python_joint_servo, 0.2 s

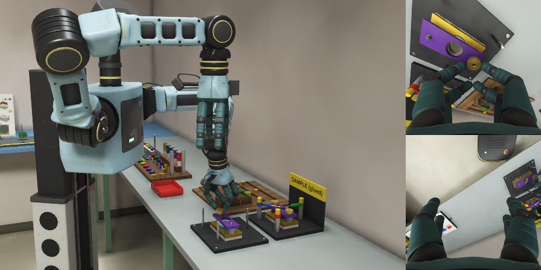R joints -10 132 32 109 -45 91 125, 389 -272 381, 0 0 -100, 0 100 0, 112, tips 19 -66 131, 19 66 131, -19 66 131, -19 -66 131. L joints 94 30 -110 120 -101 83 -115, 372 98 86, 9 18 -98, -90 44 0, 24, tips 19 20 130, 19 -20 131, -19 -9 127, -19 7 126. Torso joints 661. Base. Camera 509 -1156 566, -16 97 -20, 99 16 1
right.servo_j([-0.168, 2.308, 0.553, 1.899, -0.787, 1.584, 2.181])
right.gripper.move(0.112)
right.move_thumb(0.019, -0.066, 0.131)
right.move_index(0.019, 0.066, 0.131)
right.move_middle(-0.019, 0.066, 0.131)
right.move_ring(-0.019, -0.066, 0.131)
left.servo_j([1.645, 0.515, -1.926, 2.086, -1.770, 1.445, -2.006])
left.gripper.move(0.024)
left.move_thumb(0.019, 0.020, 0.130)
left.move_index(0.019, -0.020, 0.131)
left.move_middle(-0.019, -0.009, 0.127)
left.move_ring(-0.019, 0.007, 0.126)
torso.move(0.661)
base.move(0.000, 0.000, 0.000)

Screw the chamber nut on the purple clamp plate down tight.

right.servo_j([-0.168, 2.309, 0.554, 1.899, -0.786, 1.585, 2.181])
left.servo_j([1.607, 0.511, -1.861, 2.018, -1.641, 1.515, -1.445])
left.move_index(0.019, -0.021, 0.131)
left.move_middle(-0.019, -0.017, 0.130)
left.move_ring(-0.019, 0.016, 0.129)
